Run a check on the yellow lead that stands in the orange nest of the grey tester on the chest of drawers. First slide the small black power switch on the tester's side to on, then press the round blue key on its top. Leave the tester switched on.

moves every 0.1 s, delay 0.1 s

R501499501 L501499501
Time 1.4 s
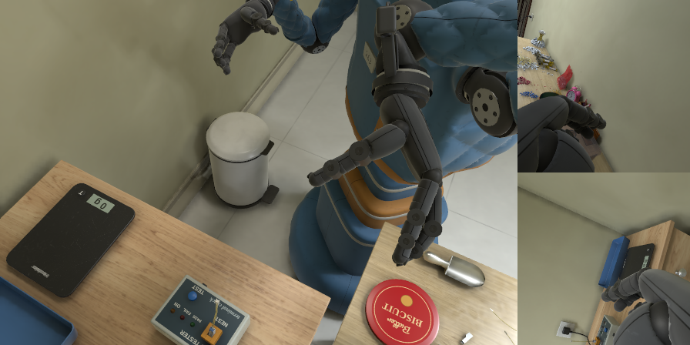C554 R492632418525488404410534473096t517487622i529606624m506607625r482607621e539691504 L525598301432547443431488572096t517513622i529394623m506393625r482393621e602555312

Rt507504501i500503499m500501500
Rt537526501i501512494m500509498r500504499
Rt558556488i503527483m500525493r499513495
Rt551582468i504532476m500533487r497528485
Rt512589454i503524481m500530484r497530480
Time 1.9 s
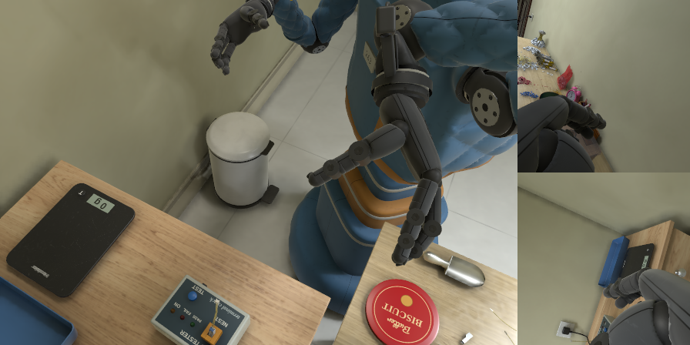C554 R492632418525488404410534473091t553510623i530616619m506618623r482612620e539691504 L525598301432547443432488572096t517513622i529394623m506393625r482393621e602555312

Rt484566462m500521484
Rt481532481i501505494m500509492r499509492
Rt489509496m500501499r500502498
Rt493498506i499495504m500469518r501489510
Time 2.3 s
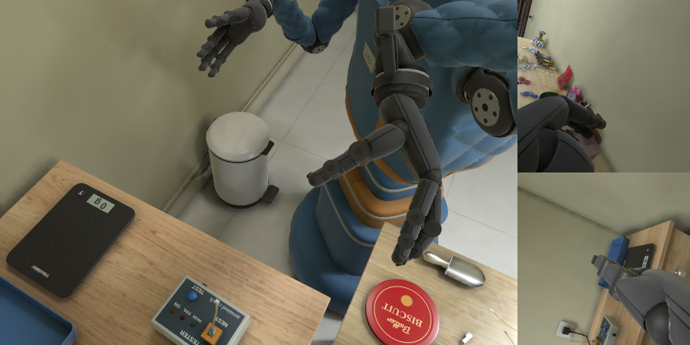C554 R492632418525488404410534473028t565599576i533638603m506650605r478641600e539691504 L525598301432547443432488572096t517513622i529394623m506393625r482393621e602555312

Rt491489514i499488510m500416512r506442521
Rt483483516i498478515m500397471r509404494
Rt478484512m500426443r507412453
Rt482488506i499491505m500472449r503454440
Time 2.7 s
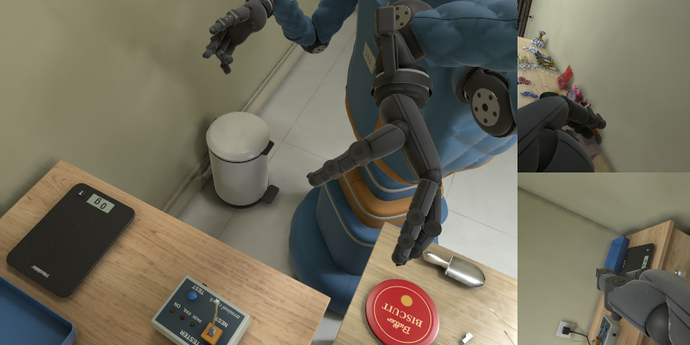C554 R492632418525488404410534473000t554591588i531623615m506568617r484583620e539691504 L525598301432547443432488572096t517513622i529394623m506393625r482393621e602555312

Rt491494501i500498500
Rt497495501i500499500m500500493
Rt498497501i500501499r500500496
R500502493502500502500i500500499
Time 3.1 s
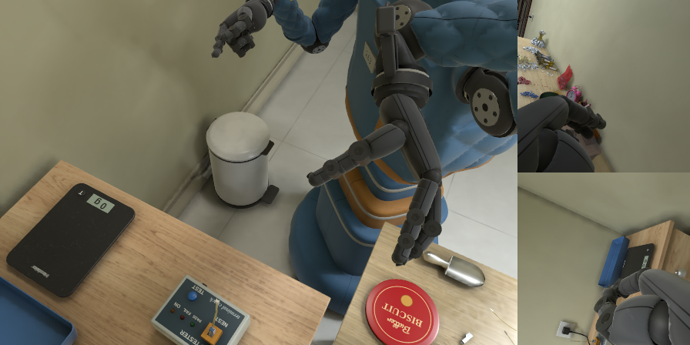C554 R492632418525488404410534473000t537579593i529609622m506540566r487538561e539691504 L525598301432547443432488572096t517513622i529394623m506393625r482393621e602555312

R499509483505499505500i500503498
R498515472508498507500
R497520463511497509500
R497522458512497511500
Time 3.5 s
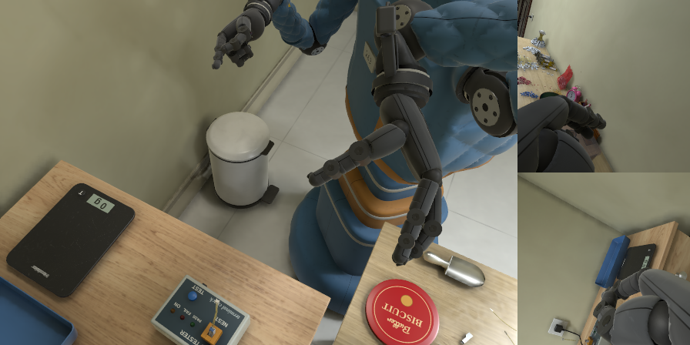C554 R491637411527496404408530474000t535577595i529606623m506540565r487537559e536691501 L525598301432547443431488572096t517513622i529394623m506393625r482393621e602555312

R498523458513498511500e485498474
R499523458513498511500e486497472
R499522457513497511500e479491479
R499522457513497511500e472486485 L501498501
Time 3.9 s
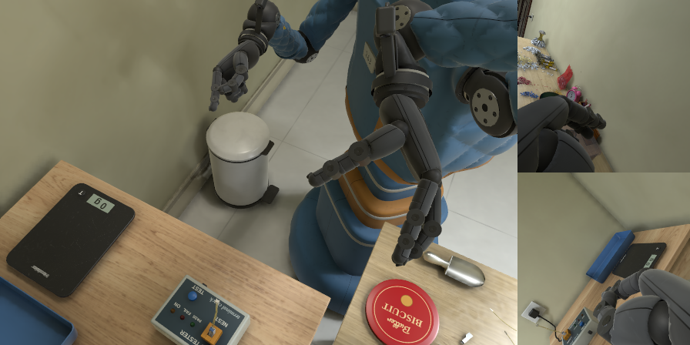C554 R490648392530520406405520474000t535577595i529606623m506540565r487537559e530690490 L525598301432547443431488572096t517513622i529394623m506393625r482393621e602555312

R499522458513497512500e470483485
R500523458513497512500e469480483
R500522457512498511500e467475481
R500522457512498511500e466470478
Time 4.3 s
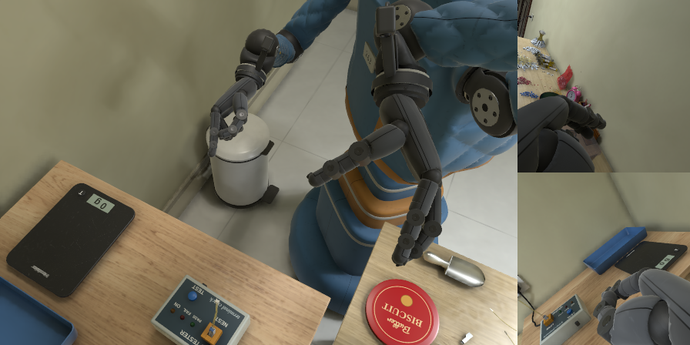C554 R489660373529543414404508472000t535577595i529606623m506540565r487537559e517683483 L525598301432547443431488572096t517513622i529394623m506393625r482393621e602555312

R500522458513497511500e467466473
R499521461512498510500e477471469
R499519465510498509500e487478467
R500514471508498508500e491480472
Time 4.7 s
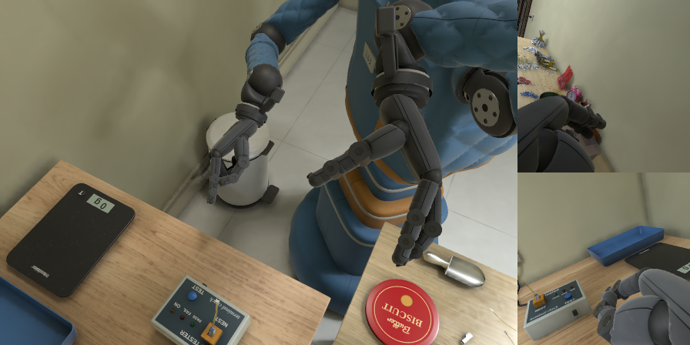C554 R488671354523563426405498469000t535577595i529606623m506540565r487537559e504670471 L525598301432547443431488572096t517513622i529394623m506393625r482393621e602555312

R500510479506499506500e494483478
R500505488504500503500
hold
hold
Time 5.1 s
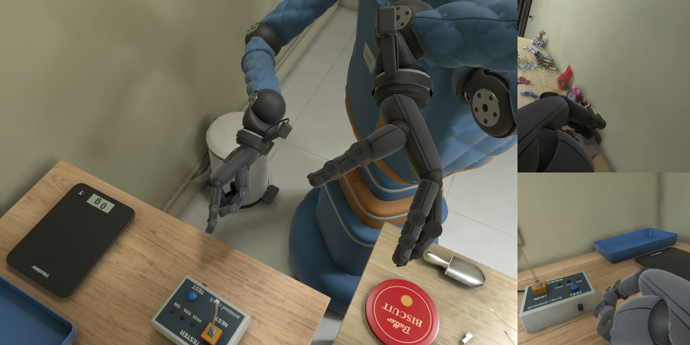C554 R488677344519572433406493466000t535577595i529606623m506540565r487537559e502663462 L525598301432547443431488572096t517513622i529394623m506393625r482393621e602555312

hold
R501499501
hold
R502498501
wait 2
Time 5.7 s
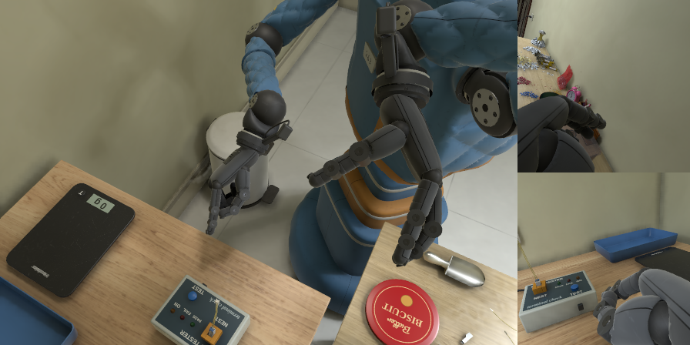C554 R488677344519572433406493467000t535577595i529606623m506540565r487537559e502663461 L525598301432547443431488572096t517513622i529394623m506393625r482393621e602555312

R501499500
R504505491e498493492
R508511480e499490483
R509514474500500501500e502489477
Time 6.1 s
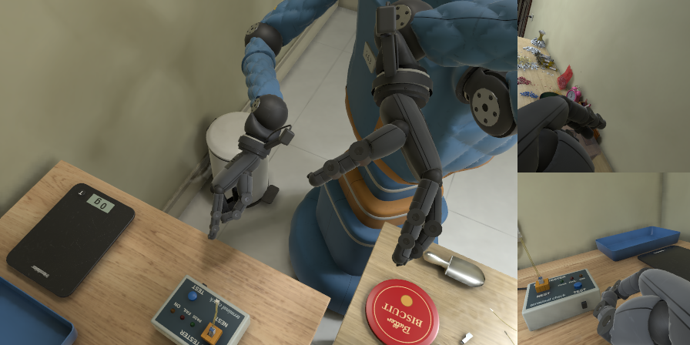C554 R489679341519572433406493466000t535577595i529606623m506540565r487537559e501662460 L525598301432547443431488572096t517513622i529394623m506393625r482393621e602555312

R508516473e503486474
R506516474e503483474
R504516476e505485475
R501514480e507489478
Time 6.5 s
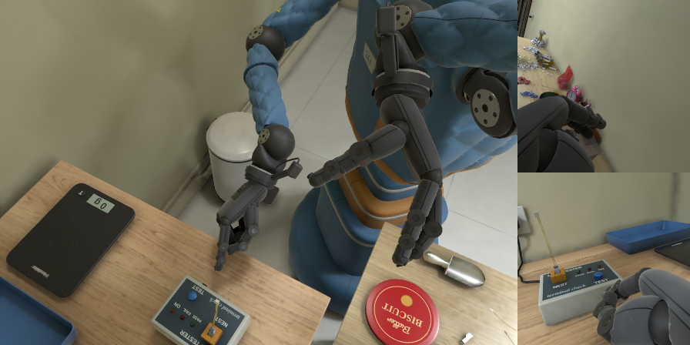C554 R492687328518572433406493466000t535577595i529606623m506540565r487537559e502656449 L525598301432547443431488572096t517513622i529394623m506393625r482393621e602555312

R498512485e509494482
R495509492
R493506498
R492502502
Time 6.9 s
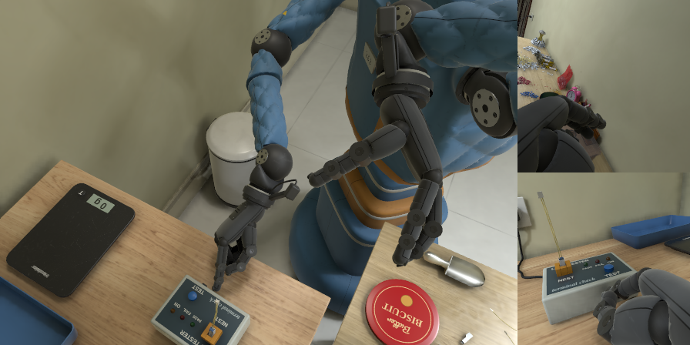C554 R490693322518572433406493466000t535577595i529606623m506540565r487537559e506653441 L525598301432547443431488572096t517513622i529394623m506393625r482393621e602555312

R493499504i500503498
R492499506i501505497
R493499505i501506497
R494498505i501506496
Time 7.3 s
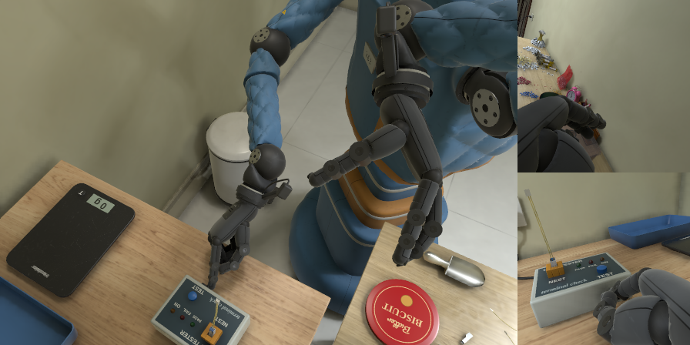C554 R487693324518572433406493466000t535577595i529604624m506540565r487537559e505653442 L525598301432547443431488572096t517513622i529394623m506393625r482393621e602555312

R495498505i501507495
R497498503i501507495
Ri501505495
Ri501507496
